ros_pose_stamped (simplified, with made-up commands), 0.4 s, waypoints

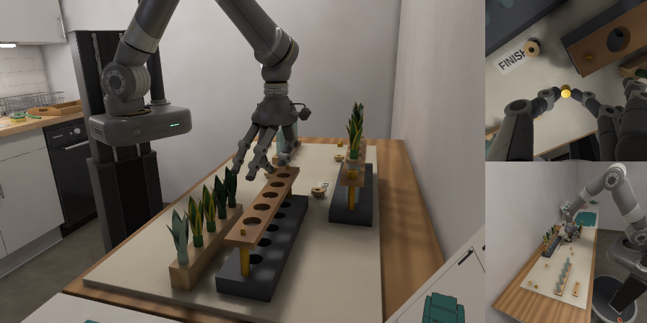R 552 163 104, 1 -5 -100, -3 -100 5, 16, tips 0 -21 175, 30 107 170, 0 18 178, -30 107 169. Camera 1143 -422 380, -74 60 -30, 64 77 -5
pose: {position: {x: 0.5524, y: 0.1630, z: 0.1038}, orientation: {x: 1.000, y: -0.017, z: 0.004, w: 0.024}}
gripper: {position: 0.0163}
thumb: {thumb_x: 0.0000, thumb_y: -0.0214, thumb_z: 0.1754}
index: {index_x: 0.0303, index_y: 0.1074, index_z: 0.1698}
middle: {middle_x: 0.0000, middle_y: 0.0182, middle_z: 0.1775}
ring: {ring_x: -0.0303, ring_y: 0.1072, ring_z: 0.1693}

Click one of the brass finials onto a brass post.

pose: {position: {x: 0.5876, y: 0.1187, z: 0.1765}, orientation: {x: 1.000, y: -0.013, z: -0.002, w: 0.026}}
gripper: {position: 0.0016}
thumb: {thumb_x: 0.0000, thumb_y: -0.0111, thumb_z: 0.1716}
index: {index_x: 0.0303, index_y: 0.0975, index_z: 0.1750}
middle: {middle_x: 0.0000, middle_y: 0.0032, middle_z: 0.1720}
ring: {ring_x: -0.0303, ring_y: 0.0953, ring_z: 0.1763}
